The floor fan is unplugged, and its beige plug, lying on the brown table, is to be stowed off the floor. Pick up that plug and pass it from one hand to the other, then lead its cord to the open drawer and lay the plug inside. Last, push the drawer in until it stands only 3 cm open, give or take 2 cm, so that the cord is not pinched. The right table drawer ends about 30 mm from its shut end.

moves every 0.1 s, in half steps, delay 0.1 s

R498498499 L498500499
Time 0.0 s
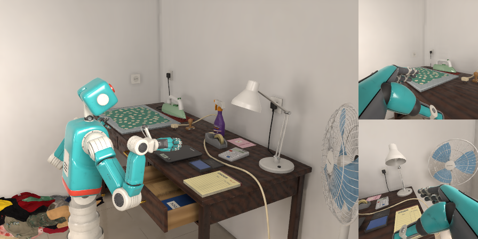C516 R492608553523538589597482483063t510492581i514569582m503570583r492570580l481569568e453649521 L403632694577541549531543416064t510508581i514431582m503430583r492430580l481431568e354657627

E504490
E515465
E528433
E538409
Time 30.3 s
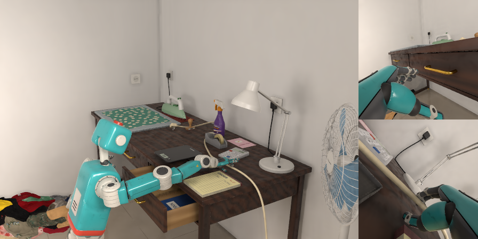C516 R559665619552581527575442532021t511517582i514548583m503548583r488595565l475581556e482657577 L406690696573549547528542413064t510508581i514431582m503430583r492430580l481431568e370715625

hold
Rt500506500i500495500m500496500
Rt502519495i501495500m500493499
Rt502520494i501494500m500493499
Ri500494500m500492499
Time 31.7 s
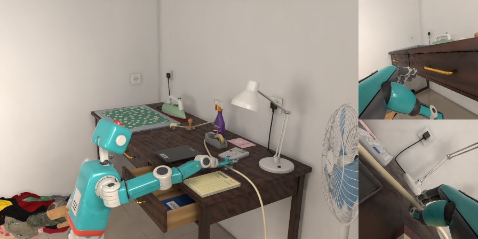C516 R559665619552581527575442532000t511530580i514539583m502539583r488595565l475581556e482657577 L406690696573549547528542413064t510508581i514431582m503430583r492430580l481431568e370715625

hold
hold
R488486495499498502500
R483472496496494502500
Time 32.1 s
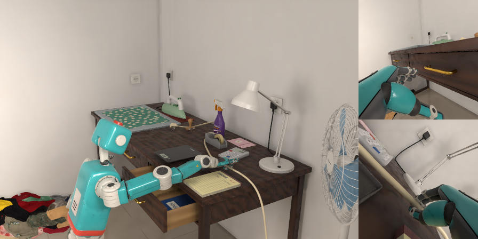C516 R559665619552581527575442532000t511530580i514539583m502539583r488595565l475581556e482657577 L406690696573549547528542413064t510508581i514431582m503430583r492430580l481431568e370715625

R474458497493490505500
R466452500492488506500
R455452504494488508500
R446458505494490508500e506480458
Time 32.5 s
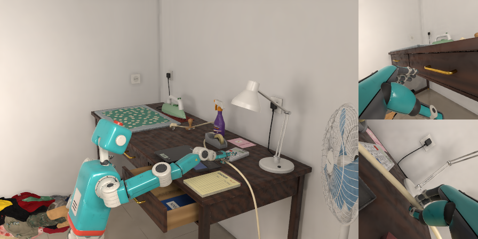C516 R554656620547584526574446540000t511530580i514540583m502538583r489595565l475581556e482652576 L406690696573549547528542413064t510508581i514431582m503430583r492430580l481431568e370715625

R441466505495492506500
R441470508495494506500
R440470510496494507500
R444472511496494507500
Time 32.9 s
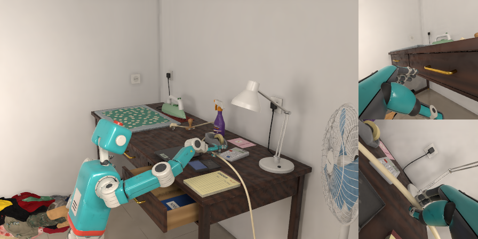C516 R543649622541588525574452546000t511530580i514540583m502538583r489595565l475581556e483648567 L406690696573549547528542413064t510508581i514431582m503430583r492430580l481431568e370715625

R464482506
hold
R494498498500498500500
hold
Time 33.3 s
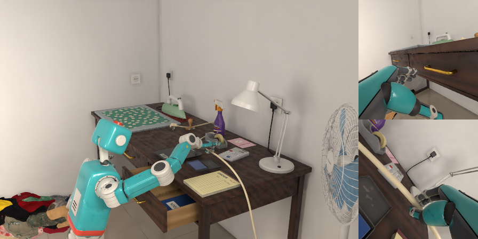C516 R537646623538589525575454549000t511530580i514540583m502537583r489595565l475581556e482646565 L406690696573549547528542413064t510508581i514431582m503430583r492430580l481431568e370715625

hold
hold
hold
R497498500
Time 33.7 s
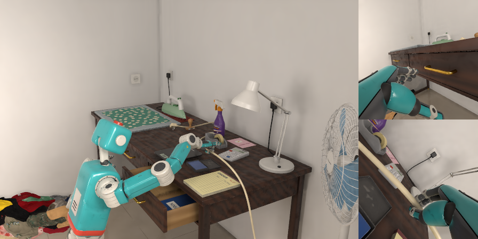C516 R537646623538589525574454549000t511530580i514540583m502537583r489595565l475581556e482646565 L406690696573549547528542413064t510508581i514431582m503430583r492430580l481431568e370715625

hold
hold
R496500499
hold
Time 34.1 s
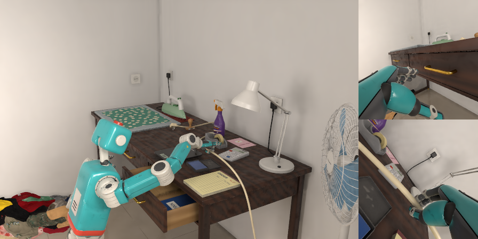C516 R537646623538589525574454549000t511530580i514540583m502537583r489595565l475581556e482646565 L406690696573549547528542413064t510508581i514431582m503430583r492430580l481431568e370715625

hold
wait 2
R497494497 L498496499
R495482496e499496510 L498486499e503492505
R494468498501500498500e497488513 L497472497e505478504
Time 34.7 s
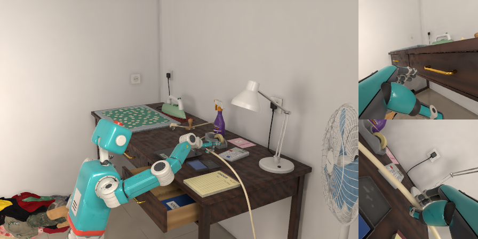C516 R537646623538589525574454549000t511530580i514540583m502537583r489595565l475581556e482646565 L406689696573549547528542413064t510508581i514431582m503430583r492430580l481431568e370715625

R494458498e494476516 L497460497501500498500e505466504
R495450496e489466522 L498450499e504462511
R495446496e487462525 L497448500e504460514
R496450499e486460523 L497450500e505460512
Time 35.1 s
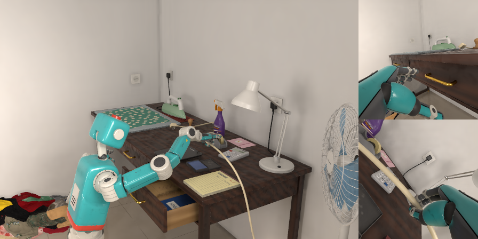C516 R537636623538589526574454549000t511530580i514540583m502537583r489595565l475581556e481641568 L406680695573549548528542414064t510508581i514431582m503430583r492430580l481431568e370708626

R496454499e487458518 L498456499e505460507
R495456496e487458515 L498458499e506462505
R495458496e486458517 L497458497e506462505
R497458497e486456517 L497458497e506462505
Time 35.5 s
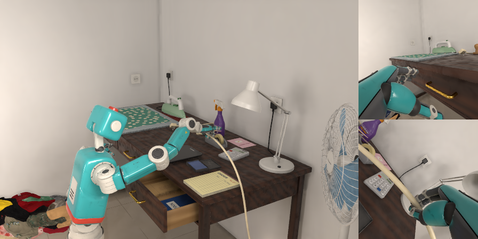C516 R537626623538589526574454549000t511530580i514540583m502537583r489595565l475581556e478632571 L405670696573549548528542414064t510508581i514431582m503430583r492430580l481431568e371700627

R497458497e484454516 L498458499e506462505
R495460496e484454516 L498460499e507462504
R495460496e483452517 L498460499e507462504
R494458498i500492498e478446520 L498458499e506460505
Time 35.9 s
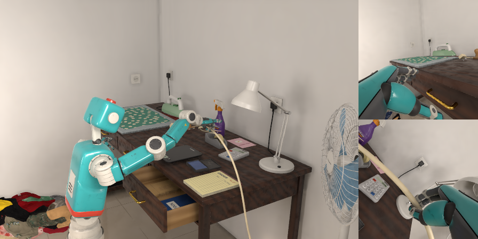C516 R537618623538589526574454549000t511530580i514541583m502537582r489595565l475581556e475622574 L405662696573549548528542414064t510508581i514431582m503430583r492430580l481431568e371691627

R495460496e472440524 L498458499e506460505
R495464496e475444521 L498462499e509462502
R495474496e487458510 L500470497e509462495
R495486496e496478505 L500482497499500502500e508476494
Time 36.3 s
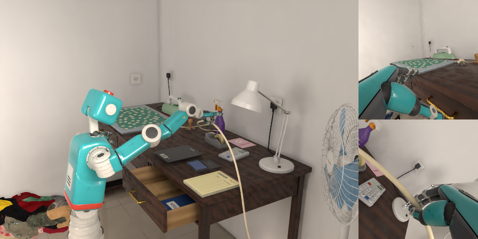C516 R537610624538589526574454549000t511530580i514540583m502537583r489595565l475581556e470610578 L406653696573549548528542414064t510508581i514431582m503430583r492430580l481431568e372683627

R494498495
L498500499
R492498494500500500500e497500503
hold
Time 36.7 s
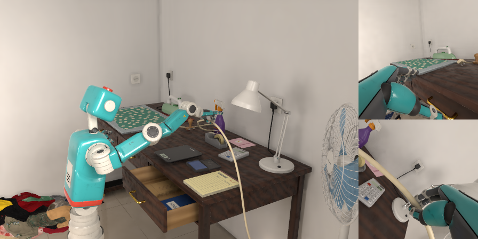C516 R537609624538589525574454549000t511530580i514540583m502537583r489595565l475581556e471608578 L406653696573550547528541413064t510508581i514431582m503430583r492430580l481431568e373680626

hold
hold
hold
hold
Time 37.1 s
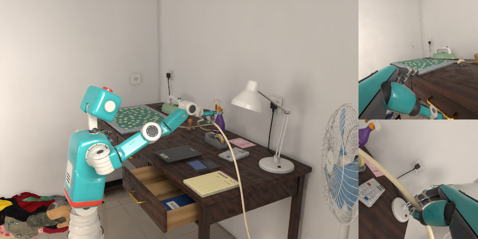C516 R537609624538589525574454549000t511530580i514540583m502537583r489595565l475581556e470607578 L406653696573550547528541413064t510508581i514431582m503430583r492430580l481431568e373680626

hold
hold
hold
Lr500505501l500501501
Li501500500m501500500r500525498l501513504
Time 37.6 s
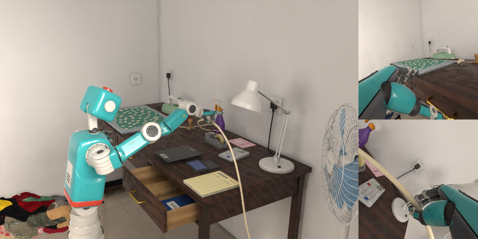C516 R537609624538589525574454549000t511530580i514540583m502537583r489595565l475581556e470607578 L406653696573550547528541413064t510508581i514431582m503430583r492430580l481431568e373680626

Li502500500r501541480l504534499
Lm501500500r502535467l505540481
Lr501517470l503527469
Ll501509476
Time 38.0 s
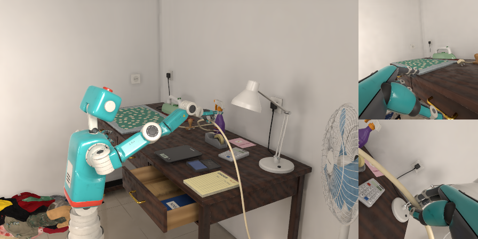C516 R537609624538589526574454549000t511530580i514540583m502537583r489595565l475581556e470607578 L406653696573550547528541413064t510508581i516431582m504430583r493473555l486472559e373680626

Ll500499490
Ll500500498
R490502497e514524496 L508490496503504505500t500486501i500514501m500512500r500500497l500500497
R479508501501502498500e531560484 L522478495507510514500
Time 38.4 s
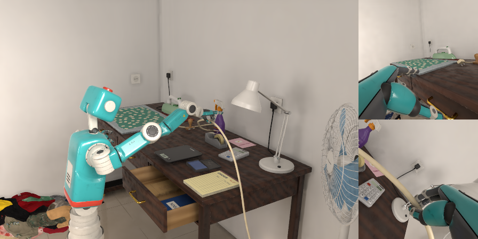C516 R537609624538589526574454549000t511530580i514540583m502537583r489595565l475581556e470607578 L406652696573550547528542413064t510507581i516431582m504431583r493474546l486474542e372680626

R471514504e528566482 L535468493509516520500t500488500i500511500m500511500
R462516508501502496500e521552484 L542462493511520525500t500492499i500507499m500507500
R460512511e511540491 L546456492513522529500t500489499i499506499m500508499
R459512512503500497500 L549454491514522530500t500497500i500503500m500503500
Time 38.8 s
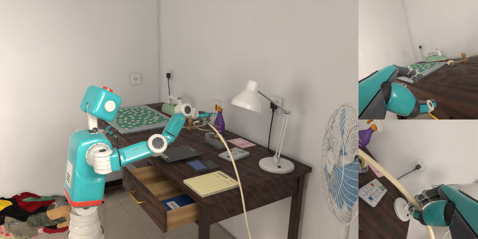C516 R532612626540588525574452547000t511530580i514540583m502537583r489595565l475581556e476619574 L414646695570558542509551414035t510491582i516447583m504445583r493474544l486474539e371677635

R459510512504500495500 L549454491514522530500t501487498i499506500m500506499
R460512511504502495500 L549454491513522529500t500502500i500500501m500501500
R461514512503502497500 L549454491513522529500i500499500
R461514512503502497500 L549454491514522530500
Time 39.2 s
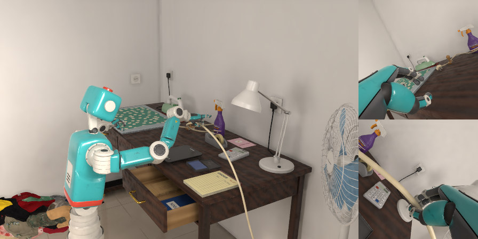C516 R524615629543586527573449545000t511530580i515540583m502537583r489595565l475581556e477627573 L425637693562569538483558420024t510484581i515451583m504450582r493474544l486474539e371668651

R461512512503502497500 L550454490514522530500
R463512510501502496500 L550454490513522529500
R463512510501502496500 L549456488513522529500
R467512509503502497500 L543462489512520526500
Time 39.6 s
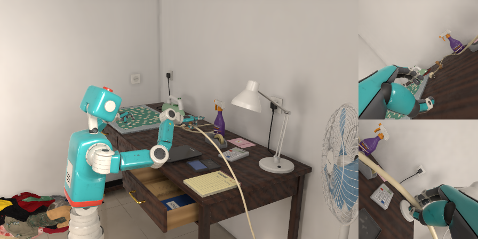C516 R516618632546585527572447544000t511530580i515540583m502538583r489595565l475581556e476631574 L436627692551578536458559431030t510489582i515449583m504449582r493474544l486474539e372651665

R471508507503500497500 L536470491510516522500e505414522
R474508507503500497500 L532476493507514519500e530454517
R471508510 L543480489508516522500
R467512512503502497500 L562484479512520526500
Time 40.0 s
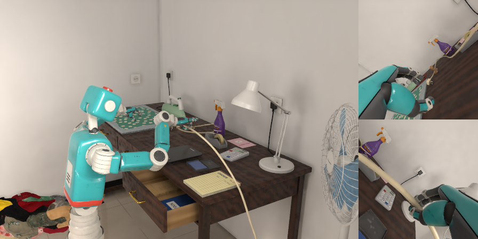C516 R510621634548583529571444542000t511530580i515539583m502538583r489595565l475581556e476635575 L444622691541584536441554440030t510489582i515449583m504449582r493474544l486474539e374634671

R464512512 L578488469515524528500
R463512510501502496500 L583492465514524530500
R472508505 L582494464514522530500
R487502500501500498500 L581496466513522529500
